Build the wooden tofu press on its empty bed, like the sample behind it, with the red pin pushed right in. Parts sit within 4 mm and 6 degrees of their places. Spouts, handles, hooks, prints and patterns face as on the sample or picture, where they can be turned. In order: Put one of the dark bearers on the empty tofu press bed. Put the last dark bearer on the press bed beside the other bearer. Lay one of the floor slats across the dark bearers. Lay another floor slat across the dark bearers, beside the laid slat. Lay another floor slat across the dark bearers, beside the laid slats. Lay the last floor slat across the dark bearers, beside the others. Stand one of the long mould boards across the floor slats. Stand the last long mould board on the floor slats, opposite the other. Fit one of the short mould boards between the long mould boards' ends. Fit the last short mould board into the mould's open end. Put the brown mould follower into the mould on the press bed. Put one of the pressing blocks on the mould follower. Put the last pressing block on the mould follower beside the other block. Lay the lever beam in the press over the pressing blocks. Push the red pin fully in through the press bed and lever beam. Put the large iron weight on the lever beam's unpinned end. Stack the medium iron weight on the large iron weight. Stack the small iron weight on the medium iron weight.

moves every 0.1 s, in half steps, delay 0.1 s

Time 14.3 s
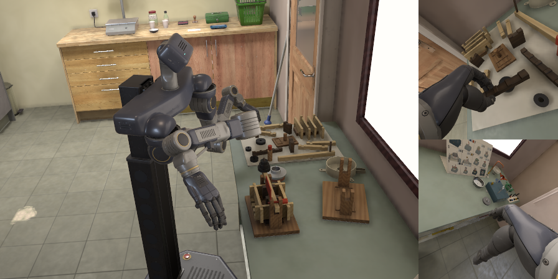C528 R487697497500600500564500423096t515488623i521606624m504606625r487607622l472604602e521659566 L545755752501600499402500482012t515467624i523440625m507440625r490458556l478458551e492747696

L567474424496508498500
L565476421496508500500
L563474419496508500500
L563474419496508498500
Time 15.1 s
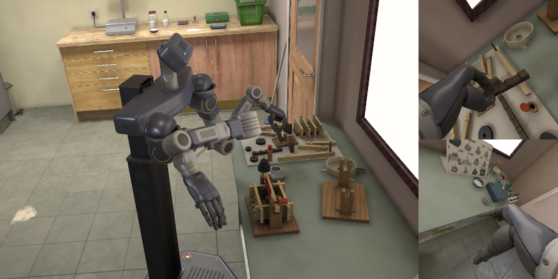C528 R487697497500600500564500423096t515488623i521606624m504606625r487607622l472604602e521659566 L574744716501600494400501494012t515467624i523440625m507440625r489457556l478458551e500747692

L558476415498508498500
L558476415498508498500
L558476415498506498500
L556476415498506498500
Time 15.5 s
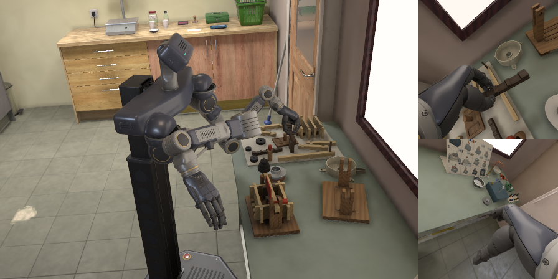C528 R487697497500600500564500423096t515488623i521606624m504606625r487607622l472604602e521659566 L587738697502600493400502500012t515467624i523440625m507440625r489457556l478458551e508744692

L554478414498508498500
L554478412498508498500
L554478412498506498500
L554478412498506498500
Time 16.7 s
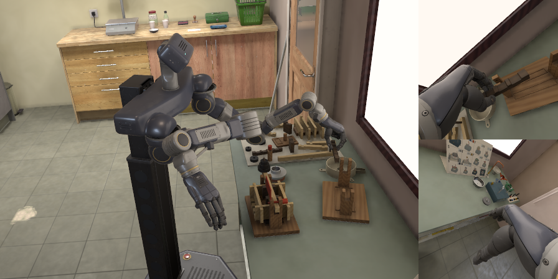C528 R487697497500600500564500423096t515488623i521606624m504606625r487607622l472604602e520659566 L623729636501600490401503515012t515467624i523440625m507440625r489457556l478458551e539725676

L546510408500506498500
L542522411500506498500
L532548429500506498500
L522574452500506498500
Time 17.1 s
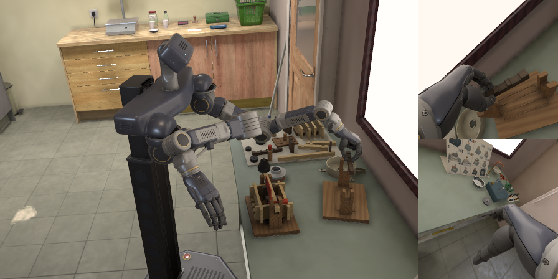C528 R487697497500600500564500423096t515488623i521606624m504606625r487607622l472604602e520659566 L633732615501600491402502520012t515467624i523440625m507440625r489457556l478458551e545715664

L512594479500506498500
L502604498
L498602504
L498592504
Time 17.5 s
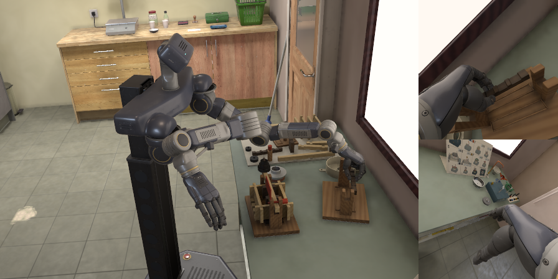C528 R487697497500600500564500423096t515488623i521606624m504606625r487607622l472604602e520659566 L635754611501600492403502523012t515467624i523440625m507440625r489457556l478458551e543718660

L498572504
L496550502
L498524502
L498506502
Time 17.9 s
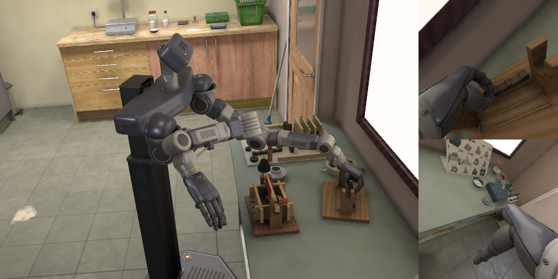C528 R487697497500600500564500423096t515488623i521606624m504606625r487607622l472604602e520659566 L635768611501600491403503523012t515467624i523440625m507440625r489457556l478458551e540722660

hold
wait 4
L496498502
hold
hold
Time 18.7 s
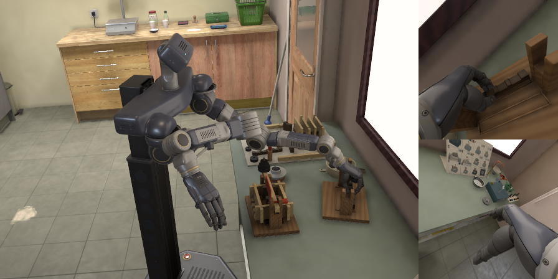C528 R487697497500600500564500423096t515488623i521606624m504606625r487607622l472604602e520659566 L635768611501600491403503523012t515467624i523440625m507440625r489457556l478458551e540722660

hold
L498502504502500500500
L497506506
L498510504502502500500
L498510502
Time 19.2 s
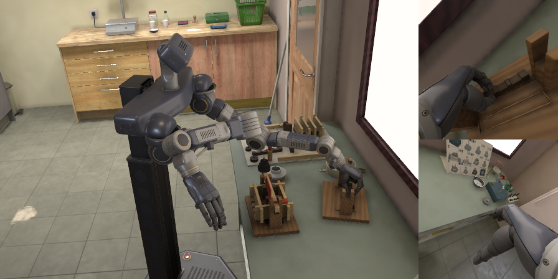C528 R487697497500600500564500423096t515488623i521606624m504606625r487607622l472604602e520659566 L635769612501600492403503523012t515467624i523440625m507440625r489457556l478458551e540722660

L498506500
L496504502
L496502502t501483495i499509497m499510496
hold
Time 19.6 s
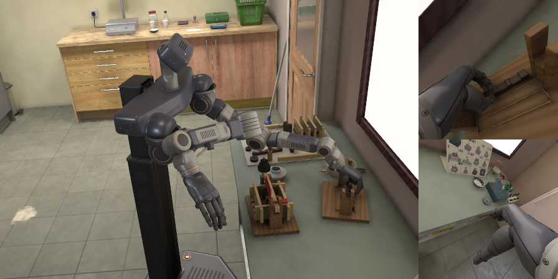C528 R487697497500600500564500423096t515488623i521606624m504606625r487607622l472604602e520659566 L635771612501600493403503524012t515466624i523440625m507440625r489457556l478458551e540722659

hold
hold
Lt501487496i499507498m499507497
Lt500496499i500502499m500502499
L498500502t500501500i500499500m500499500
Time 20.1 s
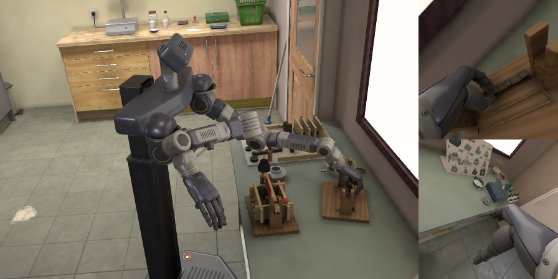C528 R487697497500600500564500423096t515488623i521606624m504606625r487607622l472604602e520659566 L635771612501600493403502524012t515467624i524440625m506440625r489457556l478458551e540722659

Lt500502500i500498500m500498500
Lt500503500i500497500m500497500
Lt500504500i500496500m500496500
Lt500504500r500501502l501502502
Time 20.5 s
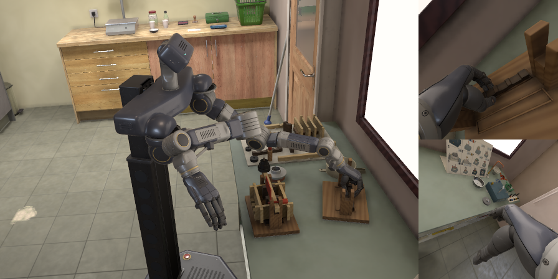C528 R487697497500600500564500423096t515488623i521606624m504606625r487607622l472604602e520659566 L635772612501600493403502523017t515469624i524437626m506437625r489457556l478458551e540722659

Lr500502506l501503503
Lr500501504l501502506
Lr500501503l500500504
Lr500500502l500500503
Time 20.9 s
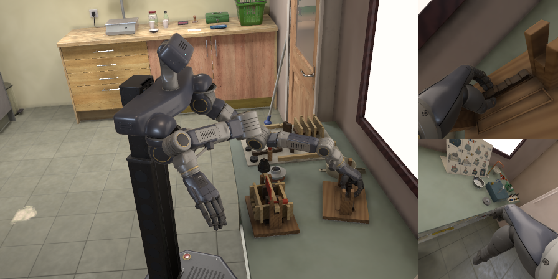C528 R487697497500600500564500423096t515488623i521606624m504606625r487607622l472604602e520659566 L635772612501600493403502523024t515473624i524434626m506434625r490459561l479461555e540722659

hold
L500496500r500500502l500500502
Lr500500502l501500502
L498496500r500500502
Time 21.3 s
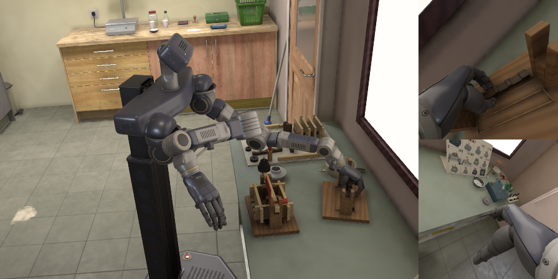C528 R487697497500600500564500423096t515488623i521606624m504606625r487607622l472604602e520659566 L635771612501600493403502523024t515473624i524434626m506434625r490459563l478461558e540722659

L496490502r500500502
L494480501
L474474500500502500500e492514517
L450472500502508498500r500500501
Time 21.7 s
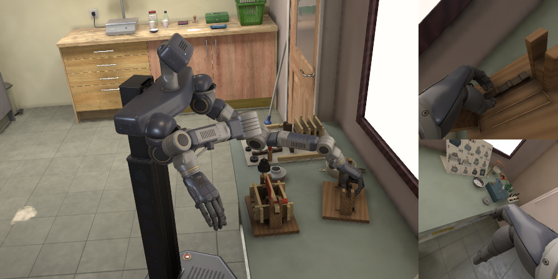C528 R487697497500600500564500423096t515488623i521606624m504606625r487607622l472604602e520659566 L634768611501600493403502524024t515473624i524434626m506434625r490459565l479461559e540722660

L426478501504518498500
L411486504504526498500
L410494522504530498500
L418496543504532500500
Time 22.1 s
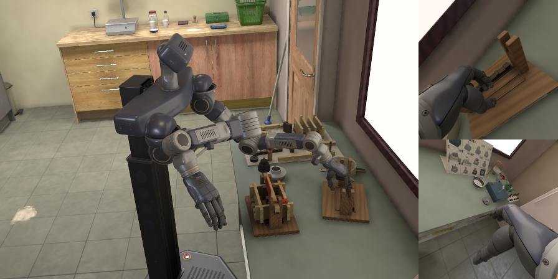C528 R487697497500600500564500423096t515488623i521606624m504606625r487607622l472604602e520659566 L618764612502600495408504538024t515473624i524434626m506434625r490459566l479461559e532733667

L432498564504532502500
L447500580504532502500
L456498586502530502500
L460496591500530502500
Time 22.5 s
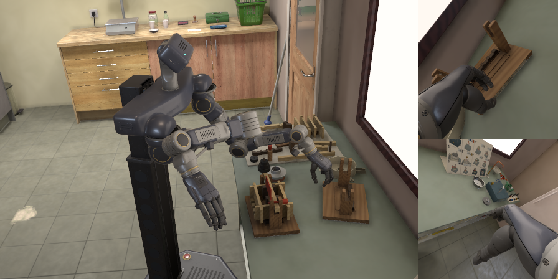C528 R487697497500600500564500423096t515488623i521606624m504606625r487607622l472604602e520659566 L604764627501600498419502559024t515473624i524434626m506434625r490459566l479461559e520741676

L462492591498530504500
L462488589498528504500
L462484585498526504500
L461480579496524504500
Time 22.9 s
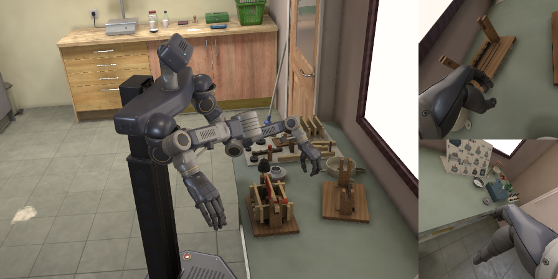C528 R487697497500600500564500423096t515488623i521606624m504606625r487607622l472604602e520659566 L596762647499600496434502575024t515473624i524434626m506434625r490459566l479461559e514744683

L464482563496520504500e493494530
L470486544498512504500
L482492522500506502500
L493498507
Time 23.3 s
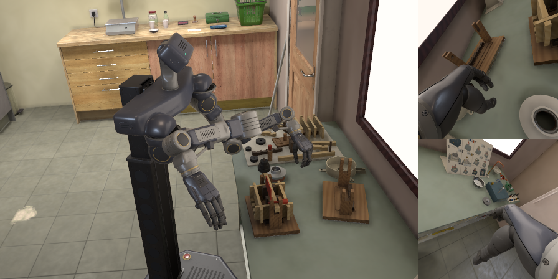C528 R487697497500600500564500423096t515488623i521606624m504606625r487607622l472604602e520659566 L589759659496600494443503582024t515473624i524434626m506434625r490459566l479461559e511744689

hold
hold
hold
hold
B499504500
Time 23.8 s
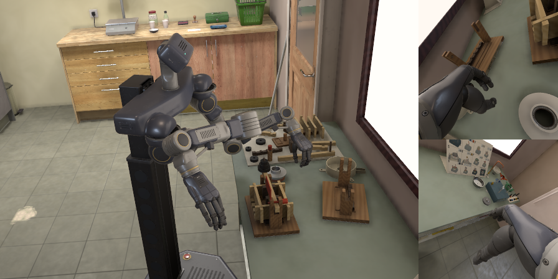C528 R487697497500600500564500423096t515488623i521606624m504606625r487607622l472604602e520659566 L589759659496600494444502583024t515473624i524434626m506434625r490459566l479461559e511743689

B494516500
B489530500
B485541500
B484544501
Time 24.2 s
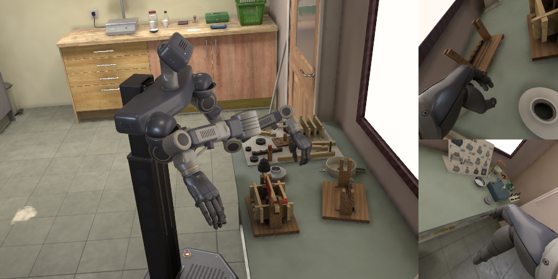C528 R487698502500600501564500423096t515488623i521606624m504606625r487607622l472604602e520659573 L589759664496600495444502583024t515473624i524434626m506434625r490459566l479461559e511743696

B486540501
B491527500
B496511500
hold
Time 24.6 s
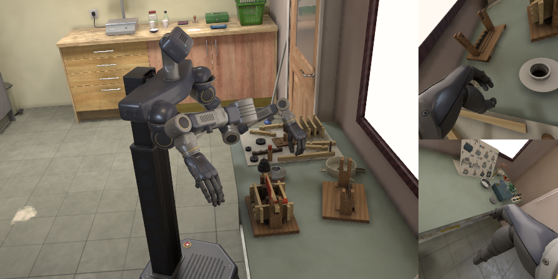C528 R487696525500600499564499423096t515488623i521606624m504606625r487607622l472604602e520659591 L588759686496600493443503582024t515473624i524434626m506434625r490459566l479461559e511743714

hold
hold
hold
hold
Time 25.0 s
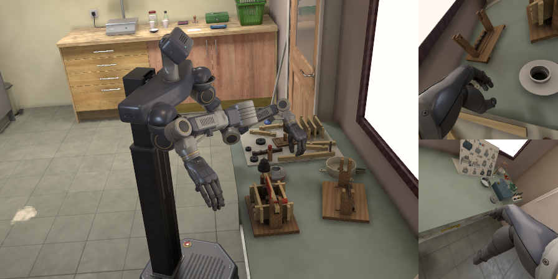C528 R487698520500600500564500423096t515488623i521606624m504606625r487607622l472604602e520659591 L588759683496600495444502583024t515473624i524434626m506434625r490459566l479461559e511743714

hold
hold
hold
hold
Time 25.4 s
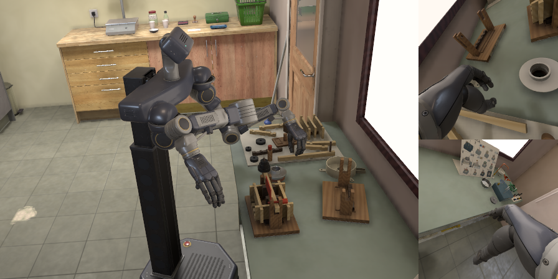C528 R487697523500600500564499423096t515488623i521606624m504606625r487607622l472604602e520659591 L588759685496600494443502582024t515473624i524434626m506434625r490459566l479461559e510743715

L484482517502504500500
L469466537504508502500
L459460553506512503500
L454466562508518503500
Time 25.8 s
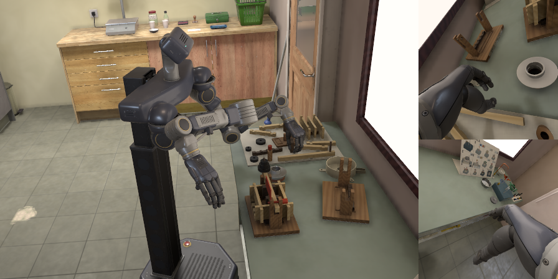C528 R487697522500600500564500423096t515488623i521606624m504606625r487607622l472604602e520659591 L585755689495600496446501584024t515473624i524434626m506434625r490459566l479461559e511743716

L454488570506520503500
L455514574504520500500
L455530574502522498500
L452538570500524496500e464504523
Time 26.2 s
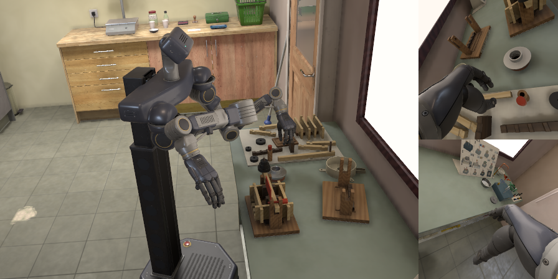C528 R487697522500600500564500423096t515488623i521606624m504606625r487607622l472604602e520659591 L576753704494600501458497591024t515473624i524434626m506434625r490459566l479461559e508742721

L448542562498524496500e453502532
L449542552499524494500e449502532
L463542533499518494500e460502523
L481538514498510498500e475502508
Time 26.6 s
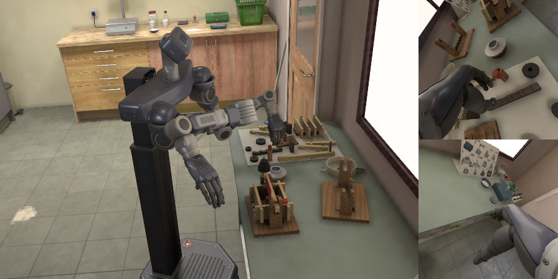C528 R487697522500600500564500423096t515488623i521606624m504606625r487607622l472604602e520659591 L565762718499600501476499597024t515473624i524434626m506434625r490459566l479461559e498744726

L492522503498506500500
L498506500500502500500
hold
L498498500
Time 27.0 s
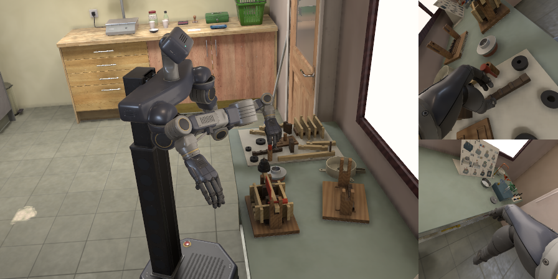C528 R487697522500600500564500423096t515488623i521606624m504606625r487607622l472604602e520659591 L563768720500600500481500598024t515473624i524434626m506434625r490459566l479461559e494744727

L498500500t500502500i500497500m500497500
L498508500
L498516500t500502500
L498522500
L498524500
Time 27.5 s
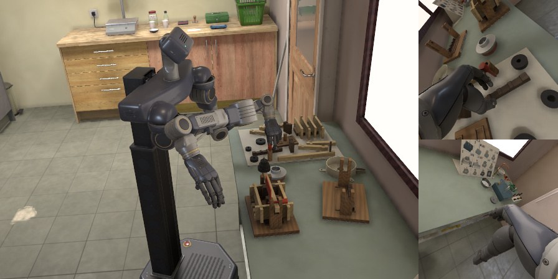C528 R487697522500600500564500423096t515488623i521606624m504606625r487607622l472604602e520659591 L563770720500600500481500598029t515475624i524431626m506431625r490459566l479461559e494744727

L498520500
L498516500
L498508500
L498502500
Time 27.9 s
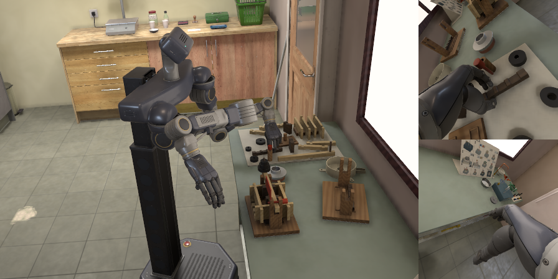C528 R487697522500600500564500423096t515488623i521606624m504606625r487607622l472604602e520659591 L563775720500600500481500598029t515475624i524431626m506431625r490459566l479461559e493745725

hold
hold
Lt500495500i500505500m500504500
Lt500494500i500506500m500505500
Li500506500m500505500
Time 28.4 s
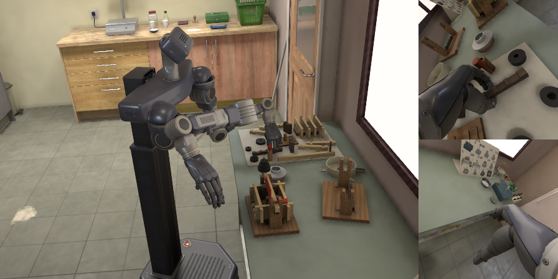C528 R487697522500600500564500423096t515488623i521606624m504606625r487607622l472604602e520659591 L563775720500600500481500598025t515473624i524433626m506433625r490459566l479461559e493745725

Lt500495500i500506500m500505500
Lt500496500i500506500m500505500
Lt500496500i500507500m500505500
Lt500499499i500503499m500501499
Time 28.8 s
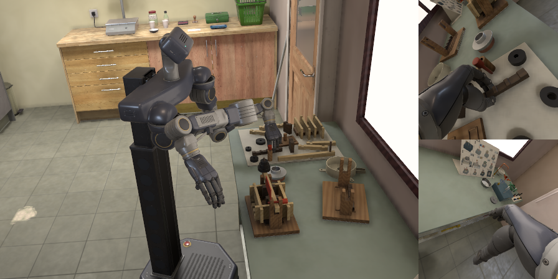C528 R487697522500600500564500423096t515488623i521606624m504606625r487607622l472604602e520659591 L563775720500600500481500598015t515468625i524439626m506438626r490459566l479461559e493745725

Lt501491497i499505498m500503498r500500499
Lt502483495i498508497m500506497r500500497l500500498
Lt502478492i498510496m499509496l501500497
L498496500i498511496r500500497
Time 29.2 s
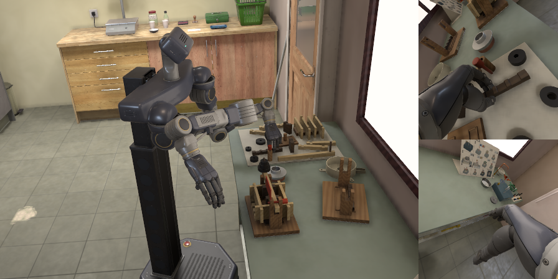C528 R487697522500600500564500423096t515488623i521606624m504606625r487607622l472604602e520659591 L563775720500600500481500598013t515467624i524440626m507439625r490459564l479461558e493745725

L498488500t502480493i498512496r500500497l501499497
L498478498m500510496
L498462498r500500497l500500498
L498452500t503480493r500499497l500500498
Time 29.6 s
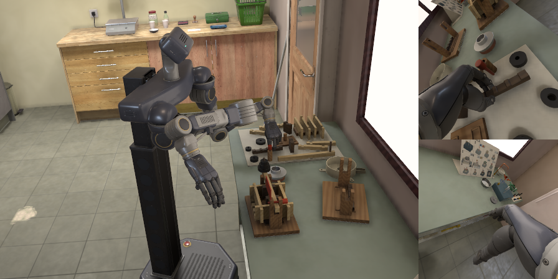C528 R487697522500600500564500423096t515488623i521606624m504606625r487607622l472604602e520659591 L563772720500600500481500598012t514467624i524441626m506439625r490459561l479460555e493745726

L498466500
Lr500499497l500499498
hold
hold
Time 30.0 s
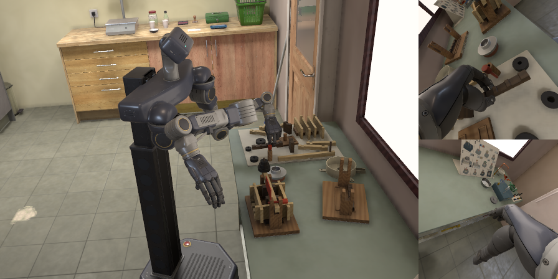C528 R487697522500600500564500423096t515488623i521606624m504606625r487607622l472604602e520659591 L563766720500600500481500598012t515467624i525441626m507439625r490459557l479460552e495744727

Lt503480493m499509496r500499499l500499499
L500494498
L509466493e508486525
L520436482502498498500e518470548
L539428465502492500500e531458557
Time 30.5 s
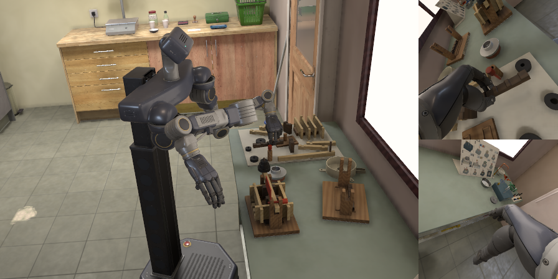C528 R487697522500600500564500423096t515488623i521606624m504606625r487607622l472604602e520659591 L565761719500600500480500598012t515467624i525441626m506439625r490458556l478459551e496743730

L559436451504488500500e548454546
L568448438506482501500e561460519
L569460428506478501500e564470498
L558474417506478501500
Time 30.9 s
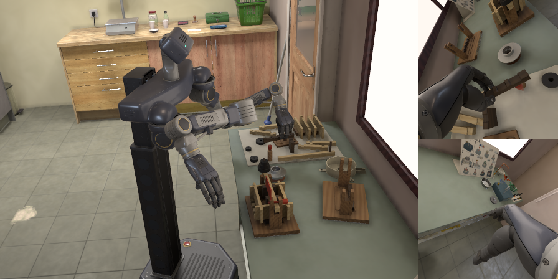C528 R487697522500600500564500423096t515488623i521606624m504606625r487607622l472604602e520659591 L578748707499600504470495595012t515467624i525441626m506439625r490458556l478459551e506733739

L545488406506478499500
L531500398504476498500
L519510395504476498500
L509518394504476496500
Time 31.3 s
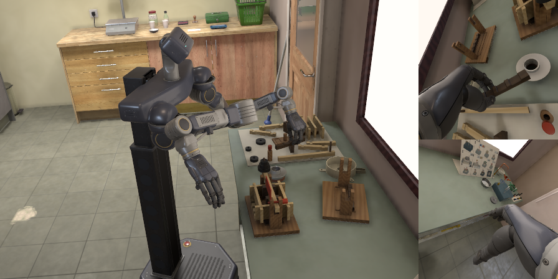C528 R487697522500600500564500423096t515488623i521606624m504606625r487607622l472604602e520659591 L587747686497600508454491588012t515467624i525441626m506439625r490458556l478459551e517731733

L501524394502474496500
L497526395500472496500
L495528397500472496500
L499528398500472496500
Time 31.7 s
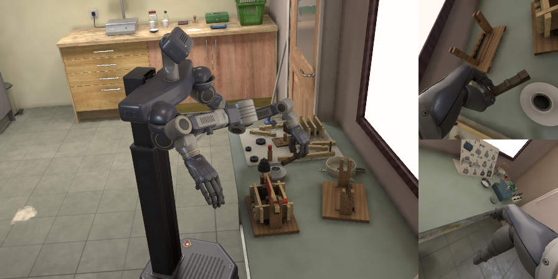C528 R487697522500600500564500423096t515488623i521606624m504606625r487607622l472604602e520659591 L588752663498599510437491577012t515467624i525441626m506439625r490458556l478459551e521734723

L505528398498472496500
L515528399496470496500
L525528402496470496500
L542524409496468496500
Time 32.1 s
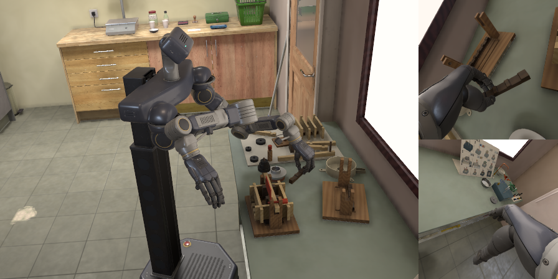C528 R487697522500600500564500423096t515488623i521606624m504606625r487607622l472604602e520659591 L590759640498600509421493561012t515467624i525441626m506439625r490458556l478459551e525735711

L559520419494466495500
L576514435492466495500t504480493i497512495r499499499
L589508450492466495500e546450434
L594506458492466495500e544442432
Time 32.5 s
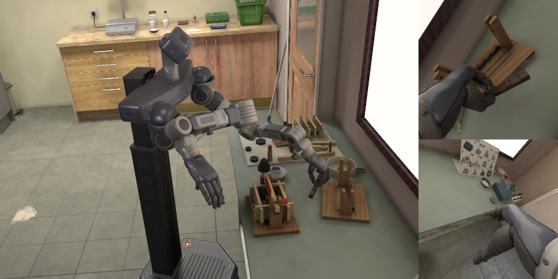C528 R487697522500600500564500423096t515488623i521606624m504606625r487607622l472604602e520659591 L604764622499600505408497540012t515467624i524441626m506440625r490457556l478459551e534729695

L590506464492468495500
L564516476494476495500
L539522489494484497500
L518516500496490498500
